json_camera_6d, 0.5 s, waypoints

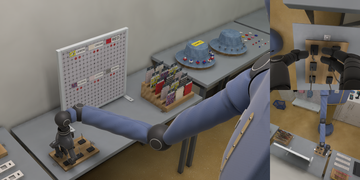R -351 353 1727, -4 83 56, -69 -43 58, 34, tips 0 -29 158, 15 27 160, -15 27 160. Base. Camera 2076, 5 -83 -56
{"arm": {"position": [-0.351, 0.353, 1.727], "rotation": [-0.719, 0.366, -0.591, -0.694, -0.431, 0.577], "gripper": 0.034, "thumb": [0.000, -0.029, 0.158], "index": [0.015, 0.027, 0.160], "middle": [-0.015, 0.027, 0.160]}, "base": [0.000, 0.000, 0.000]}

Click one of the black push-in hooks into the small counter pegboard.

{"arm": {"position": [-0.352, 0.372, 1.741], "rotation": [-0.723, 0.360, -0.590, -0.690, -0.426, 0.585], "gripper": 0.034, "thumb": [0.000, -0.029, 0.158], "index": [0.015, 0.027, 0.160], "middle": [-0.015, 0.027, 0.160]}, "base": [0.000, 0.000, 0.000]}
